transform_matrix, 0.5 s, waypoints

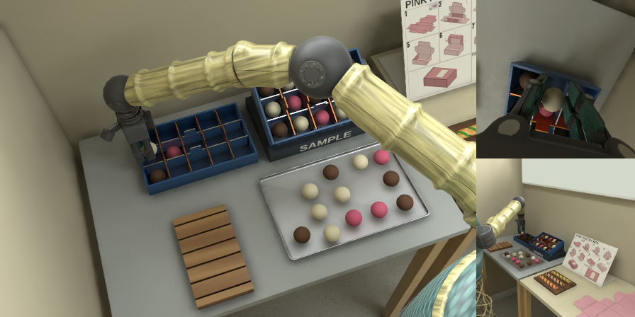R 956 49 945, 0 0 -100, 89 -46 0, 38. Base. Camera 180 387 2100, 41 -35 -84, -72 -69 -6
matrix: 0.463 0.886 0.004 0.956 0.886 -0.463 0.000 0.049 0.002 0.004 -1.000 0.945; gripper: 0.038
base: 0.000 0.000 0.000

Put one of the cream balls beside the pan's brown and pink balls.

matrix: 0.471 0.882 0.000 0.956 0.882 -0.471 0.002 0.048 0.002 -0.001 -1.000 0.924
